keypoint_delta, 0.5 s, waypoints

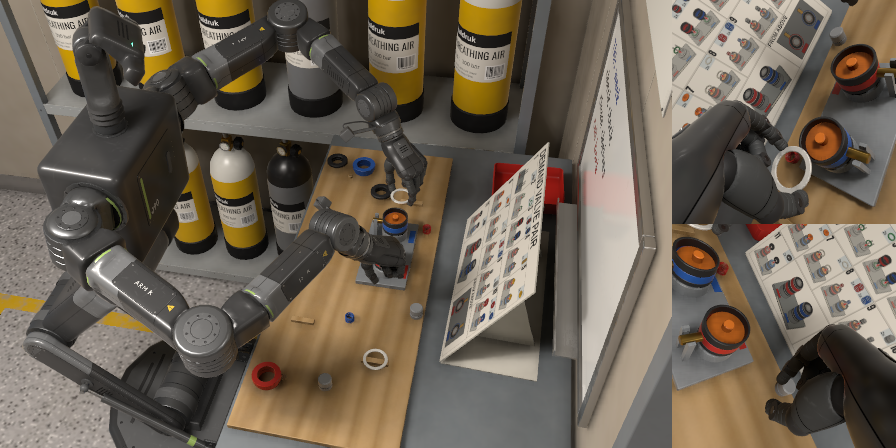R 40 1113 966, 0 100 0, 91 0 41, 8, tips 15 30 125, 15 63 126, 7 43 74, -10 40 66, -22 39 59. L 95 1114 1210, 0 100 0, -62 0 79, 30, tips 15 -15 124, 15 -76 126, 7 -44 72, -10 -40 64, -21 -39 58. Base. Camera 2049, -4 70 71, 100 5 0

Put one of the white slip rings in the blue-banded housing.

R484523390495499496500500505t500501500i501500500m500501500r500500500l500500500 L483500459500499496497499506t500498500i500502500m500500500r500500500l500500500 B500500500
